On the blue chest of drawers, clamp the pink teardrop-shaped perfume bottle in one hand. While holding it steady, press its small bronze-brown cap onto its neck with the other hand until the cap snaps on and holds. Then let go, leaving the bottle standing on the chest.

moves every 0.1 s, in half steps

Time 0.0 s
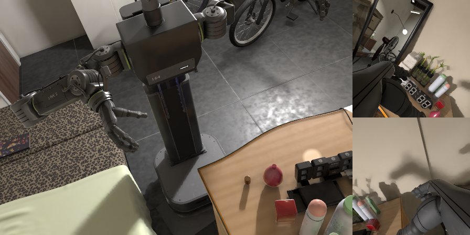C550 R448655369585551486484499401080t513490603i518589604m503590605r489590602l476588586e349669413 L570644455452537421413490548081t513510603i518411604m503411605r489410602l476412586e550664563

R499498501 L499498501
R510504501499496501500t500506501i500494501m500494500r500494500l500496502 L494502489501500499500
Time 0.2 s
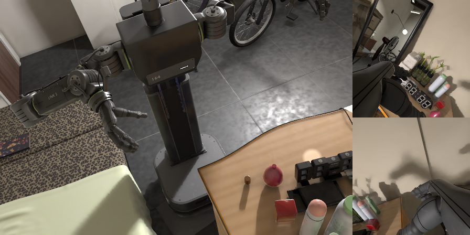C550 R448655369585551486484499401080t513490603i518589604m503589605r489590602l476588586e349669413 L570644455452537421413490548081t513510603i518411604m503411605r489410602l476412586e550664563

R525512500500492503500t500511501i500489501m500488500r500488500l500491504 L486510469503498497500
R550528496500486506500t500511501i500488501m500488500r500488500 L476522436506496494500
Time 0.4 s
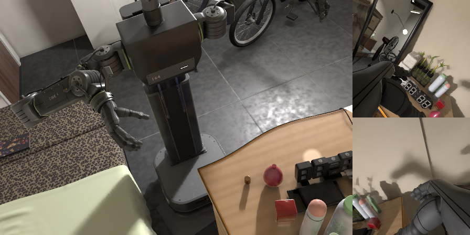C550 R449656369585551487486499401075t513495604i518582606m503584605r490584602l476583588e350669412 L569644454452538421413490548081t513510603i518411604m503411605r489410602l476412586e550663562

R571542492499482507500t500512500i500489500m500488500r500489500l500495503 L468534408509494492500
R585556489500480508500t500511500i500489500m500488500r500488500l501493502 L459542388509494492500
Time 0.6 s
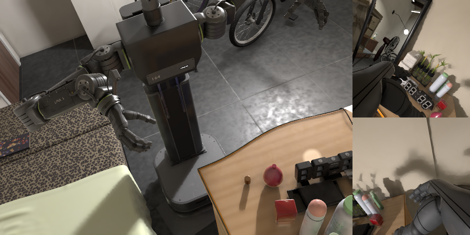C550 R456660368584554492491498400057t513504605i518574606m503574605r490575602l476579590e353670409 L567647446455542421411491545081t513510603i518411604m503410605r489410602l476412586e553660560

R592564487500480508500t500512500i500490500m500488500r500489500l501489502 L455550381509494492500
R591568489500480508500t500505500i500498500m500498500r500494500 L451554380509494492500
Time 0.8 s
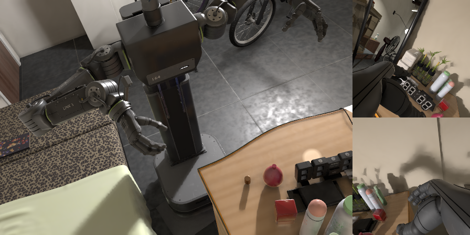C550 R461664367583555496496498400046t513509605i518568606m503568605r490569602l477573591e358672405 L564650438457544421411491544081t513510603i518411604m503410605r489410602l476412586e556654554

R588572489497480508500t501516498i500493499m500496499r500496500l500494500 L448560383509496492500e584494380
R579570492499480507500t500502500i500497500m500498500 L451558391509496492500e591528367
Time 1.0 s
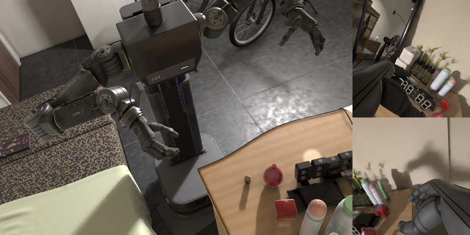C550 R470671366582558501503498400035t513518604i518565605m503566605r490566602l477568592e363674402 L560656427459549423410492543081t513510603i518411604m503410605r489410602l476412586e562652546

R571564492499482507500t500508499i500493499m500495499r500499500 L458554407506494494500e581544371
R562560494499484507500t500495500i500501500m500499500 L468548419504492496500e547500397
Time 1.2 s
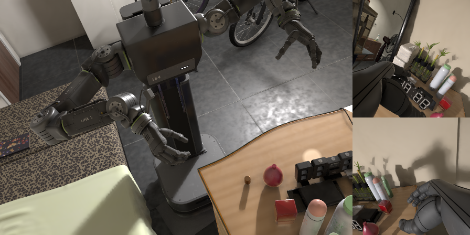C550 R476676365580559505508498400031t513519604i518562605m503564605r490565602l477567591e367676399 L557661419461551424409493542081t513510603i518411604m503410605r489410602l476412586e569655536

R561560493497484506500 L469550421504492496500e514442410
R562568494499482507500 L459558414506494494500e490394400
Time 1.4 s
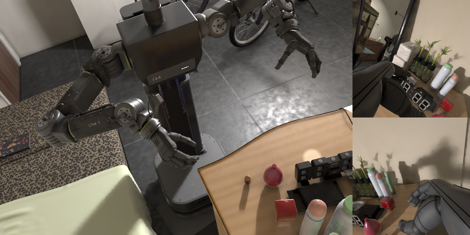C550 R481681365579561508512498401036t513515604i518564605m503564605r490565602l477567591e371678397 L556664413464553423408493539081t513510603i518411604m503410605r489410602l476412586e572652529

R566576493499480507500 L448570402507496493500
R569584490500480508500e558526479 L442580394509496492500
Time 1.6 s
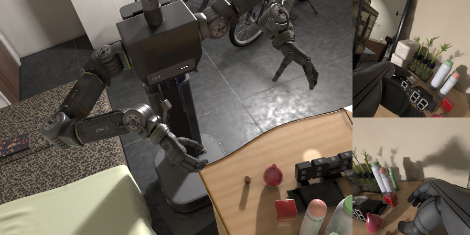C550 R486686365577563512518498402038t513514604i518565605m503564605r490565602l477567591e375680396 L552670406466555424407495537081t513510603i518411604m503410605r489410602l476412586e570643521

R571590489499480507500e558530482 L442588394509496492500
R569592490499480507500e559530483 L444592398510496493500e485468335
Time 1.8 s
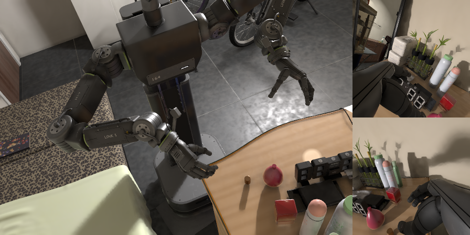C550 R492694364575564517523498403038t513514604i518565605m503564605r490565602l477567591e379682394 L548677397469558425407496535081t513510603i518411604m503410605r489410602l476412586e568635509

R566594496499480507500 L445596405510496493500e495510339
R564596499499480510500 L446600412509496492500e502548343
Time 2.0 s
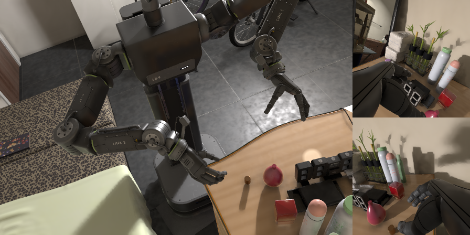C550 R497701363573566520528498404038t513514604i518565605m503564605r490565602l477567591e384684393 L544684389471561426406497534081t513510603i518411604m503410605r489410602l476412586e568634496

R558592502499480510500 L453600422509496492500e496556357
R549588502499480510500 L459596433509496492500e492560376
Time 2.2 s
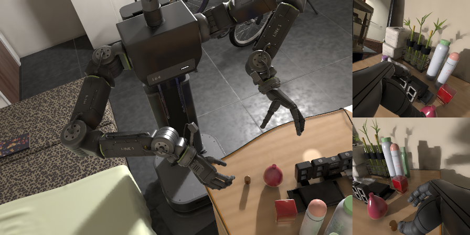C550 R501708363569568524534499406038t513514604i518565605m503564605r490565602l477567591e388687392 L541692383473564428406498533081t513510603i518411604m503410605r489410602l476412586e568638485

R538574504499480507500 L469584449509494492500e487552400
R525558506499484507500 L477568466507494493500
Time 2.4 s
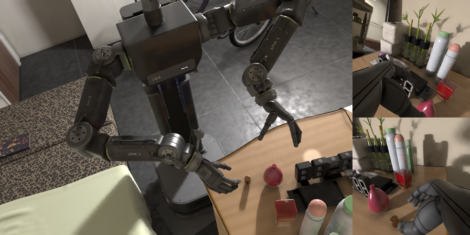C550 R505715363566569528539500408038t513514604i518565605m503564605r490565602l477567591e392689392 L539699379475566429405499532081t513510603i518411604m503410605r489410602l476412586e567642476

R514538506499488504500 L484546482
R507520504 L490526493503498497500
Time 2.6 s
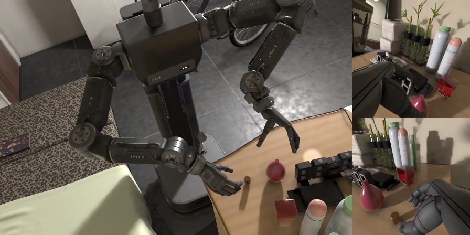C550 R506718364564570530542500409038t513514604i518565605m503564605r490565602l477567591e394690392 L538703377477567430405500531081t513510603i518411604m503410605r489410602l476412586e566645472

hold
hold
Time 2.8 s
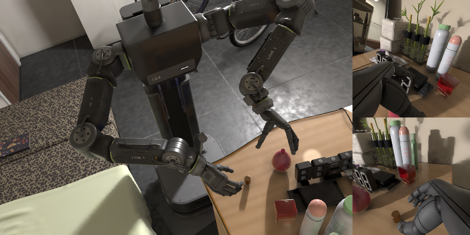C550 R506718364564570530543500410038t513514604i518565605m503564605r490565602l477567591e394690392 L537704377477567430405500531081t513510603i518411604m503410605r489410602l476412586e566645470

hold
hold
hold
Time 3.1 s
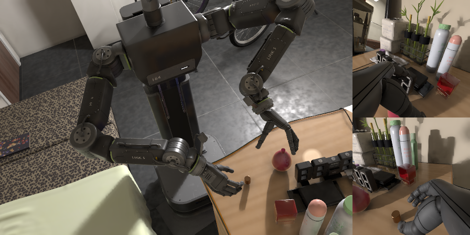C550 R506719364564571530543500410038t513514604i518565605m503564605r490565602l477567591e395690392 L537704377477568430405500531081t513510603i518411604m503410605r489410602l476412586e565645470

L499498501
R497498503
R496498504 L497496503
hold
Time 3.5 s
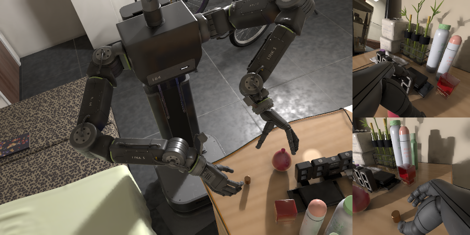C550 R506718364564571530543500410038t513514604i518565605m503564605r490565602l477567591e395690392 L537704377477568430405500531081t513510603i518411604m503410605r489410602l476412586e565645470

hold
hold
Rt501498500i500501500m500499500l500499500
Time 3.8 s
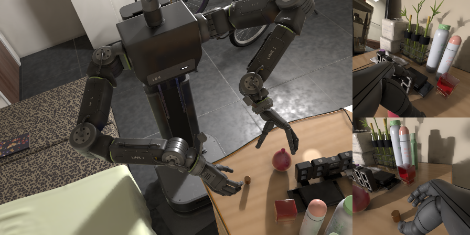C550 R506718364564571530543500410038t513514604i518565605m503564605r490565602l477567591e394690392 L537703377477568430405500531081t513510603i518411604m503410605r489410602l476412586e565645470

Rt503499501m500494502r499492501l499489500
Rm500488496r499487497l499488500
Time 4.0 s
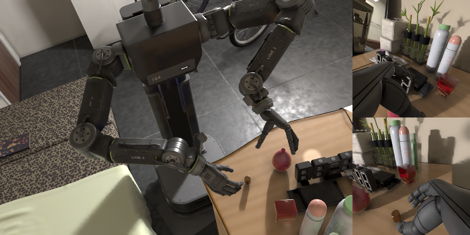C550 R506718364564571530543500410038t515513604i518565605m503561606r489561603l476561592e394690392 L537703377477568430405500531081t513510603i518411604m503410605r489410602l476412586e565645470

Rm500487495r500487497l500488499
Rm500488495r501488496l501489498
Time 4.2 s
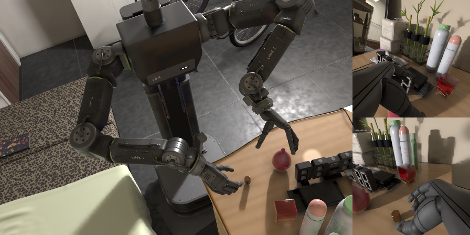C550 R506718364564571530543500410033t516513605i518566605m503552601r489552600l476554591e394690392 L537703377477568430405500531081t513510603i518411604m503410605r489410602l476412586e565645470

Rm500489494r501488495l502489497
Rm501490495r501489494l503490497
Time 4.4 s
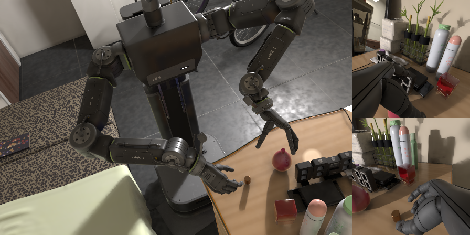C550 R506718364564571530543500410031t516513605i518566605m503547600r489547598l477548590e394690392 L537703377477568430405500531081t513510603i518411604m503410605r489410602l476412586e565645470

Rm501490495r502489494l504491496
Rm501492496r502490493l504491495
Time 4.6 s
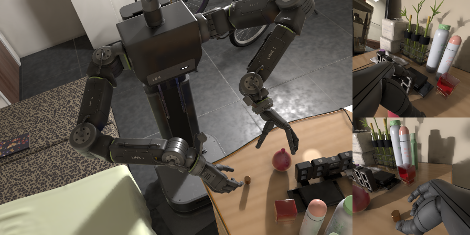C550 R506718364564571530543500410026t516513605i518566605m504539595r491538593l480541587e394690392 L537703377477568430405500531081t513510603i518411604m503410605r489410602l476412586e565645470

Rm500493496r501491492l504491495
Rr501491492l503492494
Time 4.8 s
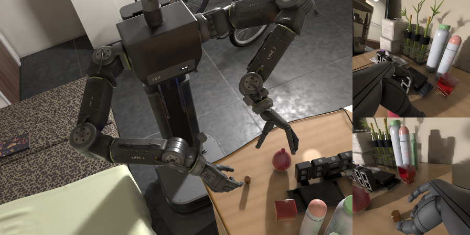C550 R506718364564571530543500410024t516513605i518566605m504535593r492532588l482535583e394690392 L537703377477568430405500531081t513510603i518411604m503410605r489410602l476412586e565645470

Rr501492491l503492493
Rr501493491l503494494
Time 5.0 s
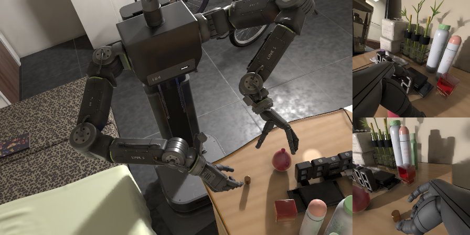C550 R506718364564571530543500410024t516513605i518566605m504534592r492526582l483530579e394690392 L537703377477568430405500531081t513510603i518411604m503410605r489410602l476412586e565645470

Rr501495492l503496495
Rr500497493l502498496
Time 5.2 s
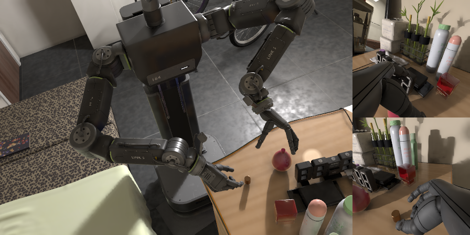C550 R506718364564571530543500410024t516513605i518566605m504534592r493524578l484528576e394690392 L537703377477568430405500531081t513510603i518411604m503410605r489410602l476412586e565645470

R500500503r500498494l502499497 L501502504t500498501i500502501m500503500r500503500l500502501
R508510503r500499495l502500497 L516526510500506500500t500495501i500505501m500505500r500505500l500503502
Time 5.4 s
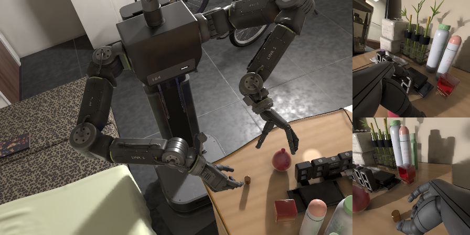C550 R506719364564571530543500410024t516513605i518566605m504534592r493523574l484527574e394690392 L537704377477568430405500531081t513509604i518412605m503412605r490412602l476413586e565645470

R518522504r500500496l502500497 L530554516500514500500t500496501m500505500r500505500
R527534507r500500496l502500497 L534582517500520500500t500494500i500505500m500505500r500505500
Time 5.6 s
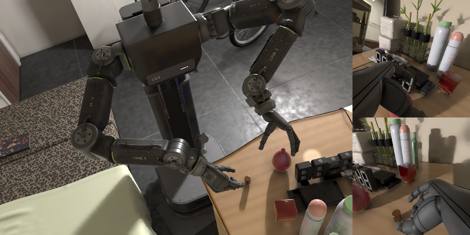C550 R507720364564571530543500410024t516513605i518566605m504534592r493523571l484527572e395691392 L539708378475568431406500534078t513506604i518416605m503415605r490415602l476415587e567647472

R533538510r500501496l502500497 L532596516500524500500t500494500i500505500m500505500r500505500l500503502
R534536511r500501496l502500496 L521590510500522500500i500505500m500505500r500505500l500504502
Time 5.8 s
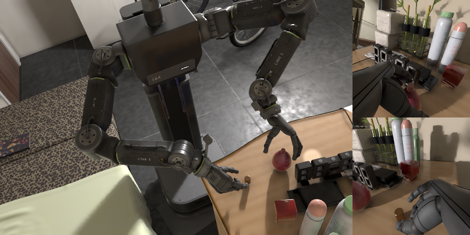C550 R510724365564571530543500410024t516513605i518566605m504534592r493523569l484526570e398693392 L542716379470568433408500540070t513502604i518420605m503419605r490418602l476417588e570652473

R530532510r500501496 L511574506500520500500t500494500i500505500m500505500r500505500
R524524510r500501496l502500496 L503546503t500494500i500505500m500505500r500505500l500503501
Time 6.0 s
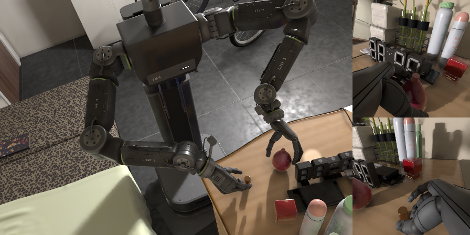C550 R513726366564571530543500410024t516513605i518566605m504534592r493524566l484526568e400694392 L543722379467568434411500545064t513499604i518423605m503422605r490422602l476419589e571656474

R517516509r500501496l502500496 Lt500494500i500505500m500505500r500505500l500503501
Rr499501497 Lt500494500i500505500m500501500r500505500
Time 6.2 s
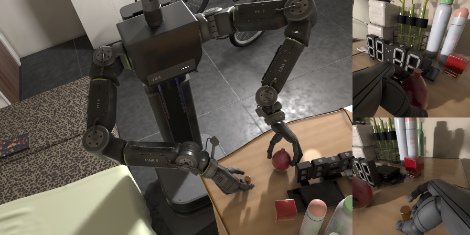C550 R514727366564571530543500410024t516513605i518566605m504534592r493524564l484526566e402695393 L543723379466568435411500546059t513496604i518425605m503423605r490424602l476421590e572658474

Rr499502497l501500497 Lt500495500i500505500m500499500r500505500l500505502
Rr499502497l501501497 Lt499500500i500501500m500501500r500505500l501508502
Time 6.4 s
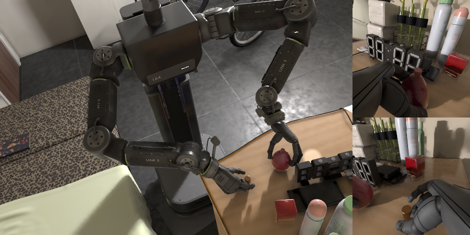C550 R515728366564571530543500410024t516513605i518566605m504534592r493525561l484526564e403696393 L543723379466568435411500546056t513494604i518427605m503423605r490428602l476423591e572658474

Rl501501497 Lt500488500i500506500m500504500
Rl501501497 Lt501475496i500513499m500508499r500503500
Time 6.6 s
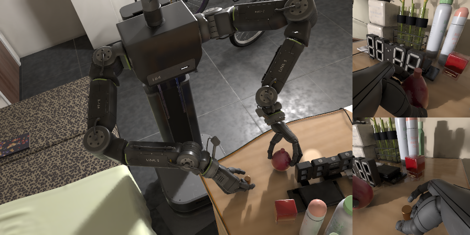C550 R515728366564571530543500410024t516513605i518566605m504534592r492526560l484527562e403696393 L543723379466568435411500546055t513493605i518427605m503424605r490428602l477429592e572658474

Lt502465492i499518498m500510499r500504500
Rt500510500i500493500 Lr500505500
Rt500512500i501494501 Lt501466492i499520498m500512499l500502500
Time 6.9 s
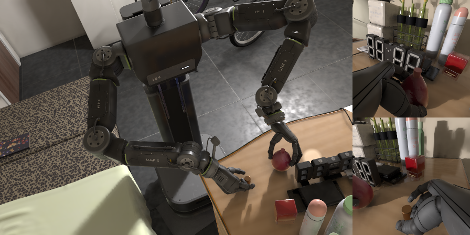C550 R514728366564571530543500410021t516515605i518564605m504534592r492527559l484527561e403696393 L543723379466568435411500547052t514491605i518428605m503425605r489428602l477429592e572658474

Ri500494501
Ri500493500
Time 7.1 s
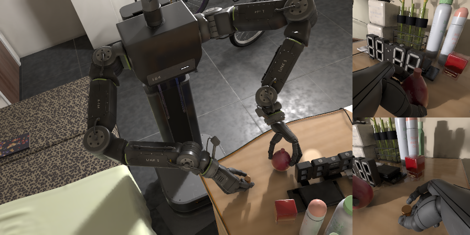C550 R514728366564571530543500410011t516523605i518560606m504534592r492527559l484527561e403696393 L543723379466568435411500546052t514491605i518428605m503425605r489429602l477431592e572658474

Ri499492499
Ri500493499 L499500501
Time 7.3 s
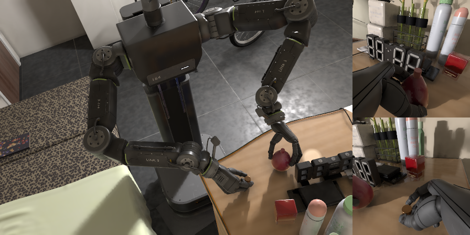C550 R515728366564571530543500410007t516524605i518555606m504534592r492527559l484527561e403696393 L543723379466568435411500546052t514491605i518428605m503425605r489429602l477431592e572658474

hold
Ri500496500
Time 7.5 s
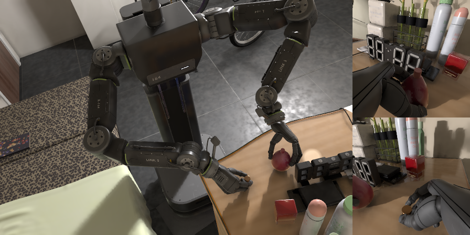C550 R514728366564571530543500410006t516524605i518553605m504534592r492527559l484527561e403696393 L543723379466568435411500546052t514491605i518428605m503425605r489429602l477431592e572658474

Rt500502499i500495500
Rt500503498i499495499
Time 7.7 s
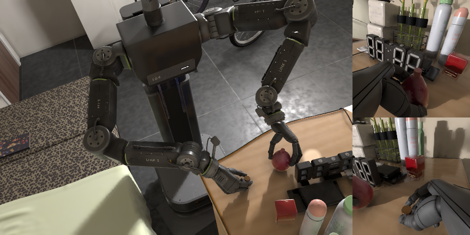C550 R514728366564571530543500410006t516524605i518552606m504534592r492527559l484527561e403696393 L543723379466568435411500546052t514491605i518428605m503425605r489429602l477431592e572658474

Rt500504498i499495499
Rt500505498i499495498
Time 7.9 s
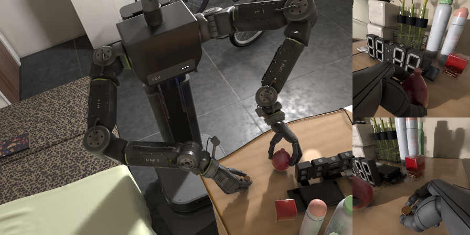C550 R514728366564571530543500410006t516523604i517551606m504533592r492527559l484527561e403696393 L543723379466568435411500546052t514491605i518428605m503425605r489429602l477431592e572658474

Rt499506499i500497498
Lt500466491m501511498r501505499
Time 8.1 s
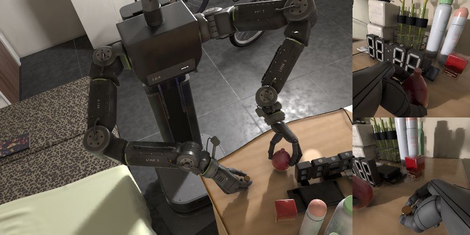C550 R514728366564571530543500410005t516524604i517551605m504533592r492527559l484527561e403696393 L543723379466568435411500546052t514491605i518428605m503425605r489429602l477431592e572658474

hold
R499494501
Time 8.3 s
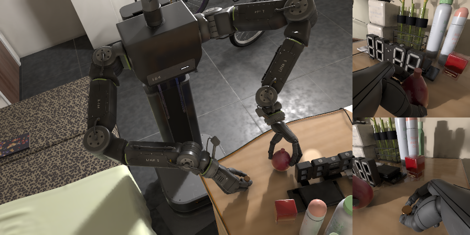C550 R514728366564571530543500410005t515525604i518552605m504533592r492527559l484527561e403696393 L543723379466568435411500546052t514491605i518428605m503425605r489429602l477431592e572658474

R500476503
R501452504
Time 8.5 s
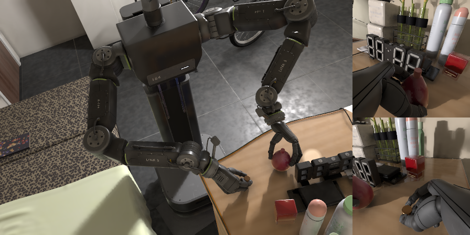C550 R515727366564571530543500410005t515525604i518552605m504533592r492527559l484527561e403696393 L543723379466568435411500546052t514491605i518428605m503425605r489429602l477431592e572658474

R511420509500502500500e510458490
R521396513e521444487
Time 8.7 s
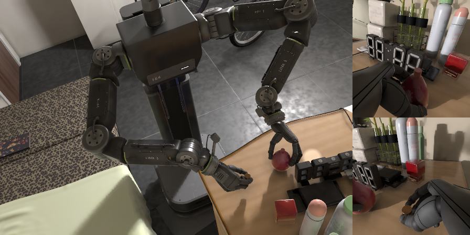C550 R515722366564571530542500409005t515525604i518552605m504533592r492527559l484527561e403693392 L543723379466568435411500546052t514491605i518428605m503425605r489429602l477431592e572658474

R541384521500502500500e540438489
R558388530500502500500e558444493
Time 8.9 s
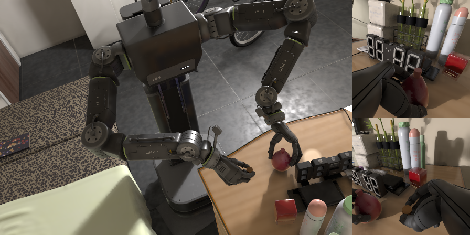C550 R517714368564571530542500409005t515525604i518552605m504533592r492527559l484527561e405689391 L543723379466568435411500546052t514491605i518428605m503425605r489429602l477431592e572658474

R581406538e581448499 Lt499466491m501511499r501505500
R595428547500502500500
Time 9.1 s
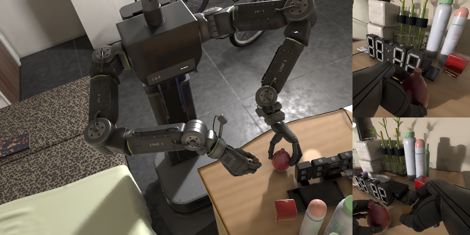C550 R523705370564571529541500409005t515525604i518552605m504533592r492527559l484527561e410684391 L543723379466568435411500546052t514491605i518428605m503425605r489429602l477431592e572658474

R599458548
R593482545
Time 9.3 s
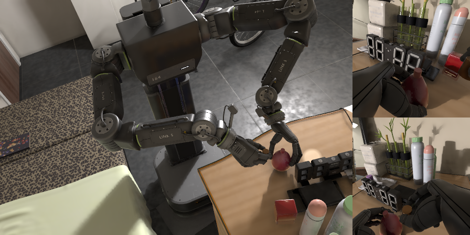C550 R531701374564571529541500409005t515525604i518552605m504533592r492527559l484527561e418681391 L543723380466568435411500546052t514491605i518428605m503425605r490429602l477431592e572658474

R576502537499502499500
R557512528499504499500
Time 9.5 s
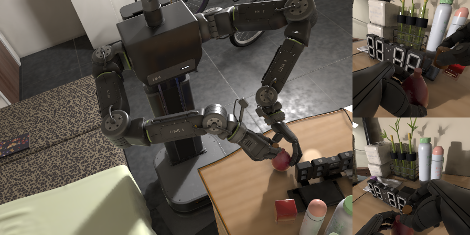C550 R538701377564571529541500409005t515525604i518552605m504533592r492527559l484527561e425681393 L543723380466568435411500546052t514491605i518428605m504425605r490429602l477431592e572658474

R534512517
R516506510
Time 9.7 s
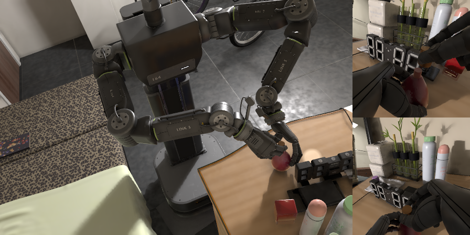C550 R541702379565571528540500408005t515525604i518552605m504533592r492527559l484527561e428682394 L543723380466568435411500546052t514491605i518428605m504425605r490429602l477431592e572658474

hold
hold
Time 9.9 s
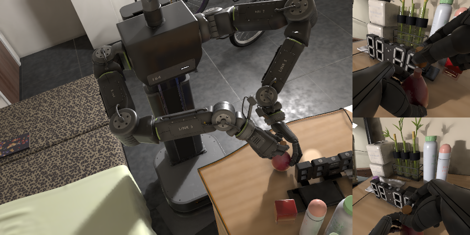C550 R542702379565571528540500408005t515525604i518552605m504533592r492527559l484527561e429682394 L543723380466568435411500546052t514491605i518428605m504425605r490429602l477431592e572658474

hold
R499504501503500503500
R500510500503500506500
